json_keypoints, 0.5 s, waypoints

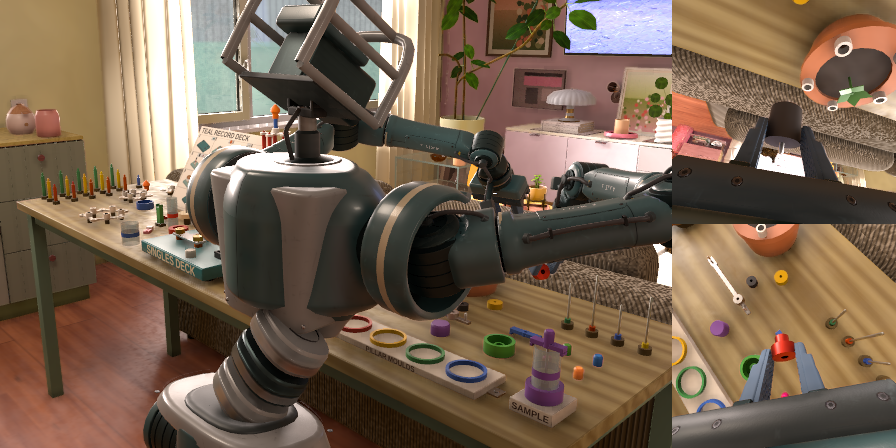R 473 -151 156, 23 44 -87, 89 -46 0, 27. L 640 35 184, 60 8 -79, -13 99 0, 39. Base. Camera -627 -759 562, 66 70 -26, 73 -69 0
{"right": {"points": [446.0, -203.8, 260.2, 452.4, -140.0, 156.1, 493.8, -161.3, 156.0]}, "left": {"points": [567.8, 24.8, 279.2, 636.5, 63.6, 184.2, 644.2, 5.4, 184.1]}, "base": [0.0, 0.0, 0.000]}

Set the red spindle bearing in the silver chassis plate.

{"right": {"points": [442.8, -205.1, 269.7, 452.3, -143.0, 165.6, 486.8, -160.7, 165.4]}, "left": {"points": [521.5, 173.3, 289.9, 576.6, 227.6, 194.9, 598.0, 183.6, 194.8]}, "base": [0.1, -0.1, 0.000]}
